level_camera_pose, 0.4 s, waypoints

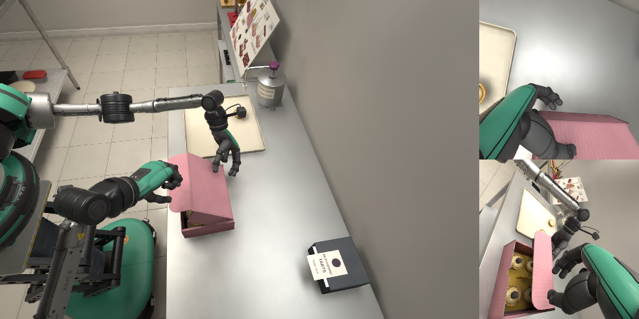R -152 527 273, 36 93 6, 25 -16 96, 26, tips 15 26 124, 24 67 125, 6 67 125, -10 40 66, -21 39 60. L -29 660 418, -20 53 -83, -60 -73 -32, 68, tips 15 -5 124, 24 -88 125, 7 -88 125, -10 -40 66, -21 -39 59. Base. Camera 740, 2 82 57, 100 -3 0
R462632318536593506525484596026t500500500i500500500m500500500r500500500l500500500 L493665354480553417440427468068t500500500i500500500m500500500r500500500l500500500 B500500500

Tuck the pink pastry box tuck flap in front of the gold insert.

R457634332539592500505498600026t500499500l500500499 L493665354480553417440427468067m500501500
